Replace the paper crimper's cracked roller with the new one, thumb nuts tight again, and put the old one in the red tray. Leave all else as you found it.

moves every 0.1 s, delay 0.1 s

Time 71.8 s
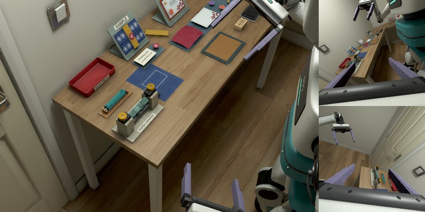C552 R547690459429551452432468566128e616713534 L532727370507537593593530481128e590740292

hold
B504500505
B514500519
B526501537
B537502551
R497501499 L499501499 B543502560
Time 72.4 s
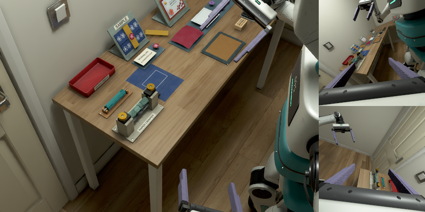C552 R533689453434551445426468559128e593713536 L526727364497537593595530491128e592740291

B545502563
B542502559
B535502550
B525501535
L501499500 B512501517
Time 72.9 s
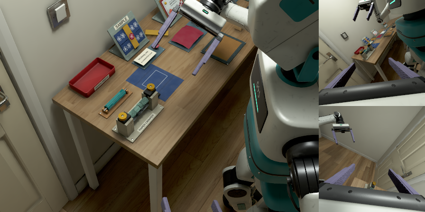C552 R503690438447551433415468543128e546713531 L515728349479537591595530510128e595740291

L501499501
R503499501
hold
hold
hold
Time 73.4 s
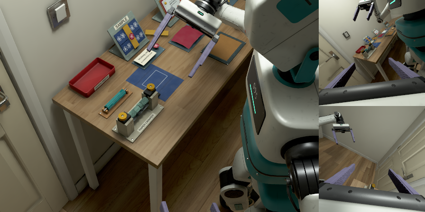C552 R503690437447551432415468542128e546713530 L515727348478537590595530510128e595740291

L500500500
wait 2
R498508504497506490495
R497518509494513479486
R495525513492520471500
R495530515491524467478
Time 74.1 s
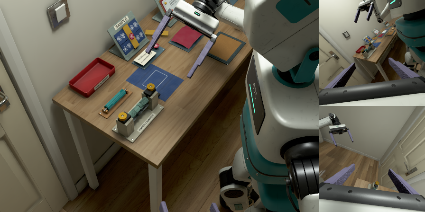C552 R502695440449558436417489555126e547712532 L515727348478537590595530510128e595740291

R495531516491528466500
R495532517492530466492
R494531517493532468500
R494531517495533469491
R495530517496535471500
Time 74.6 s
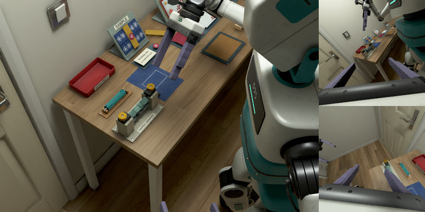C552 R498714450463580452477542588089e548709533 L515727348478537590595530510128e595740291

R495530517497536473492e493502495
R495531517498537475500e494500496
R494532517499538476492e497494501
R493533520501539478500e497496500
R493534521502540479491e497494500
